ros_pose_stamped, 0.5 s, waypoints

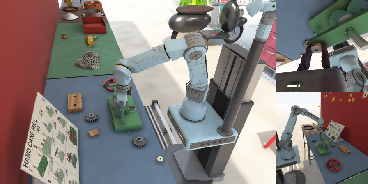R 516 55 966, 0 -1 -100, -29 -96 1, 26. Base. Camera 690 934 1650, -23 -79 -57, -97 24 5
pose: {position: {x: 0.5164, y: 0.0548, z: 0.9661}, orientation: {x: 0.989, y: -0.149, z: 0.001, w: 0.003}}
gripper: {position: 0.0262}
base: {forward: 0.0000, left: 0.0000, turn_left: 0.000}

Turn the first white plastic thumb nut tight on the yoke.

pose: {position: {x: 0.5167, y: 0.0562, z: 0.9661}, orientation: {x: 0.987, y: -0.163, z: 0.001, w: 0.003}}
gripper: {position: 0.0414}
base: {forward: 0.0000, left: 0.0002, turn_left: 0.000}
